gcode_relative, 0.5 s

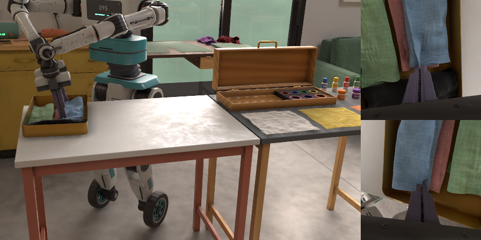R 404 -33 43, -24 28 -93, 60 -71 -37, 2. L 581 120 49, -12 14 -98, -64 75 19, 2. Base. Camera 1747 1252 618, -83 -43 -35, -47 88 3

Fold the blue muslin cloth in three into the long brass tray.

T1 G91 G1 X-0.1 Y-0.2 Z-1.6 A0.2 B0.5 C0.0 S17.7
T2 G91 G1 X-0.2 Y-0.4 Z-1.1 A0.0 B0.0 C0.0 S17.9
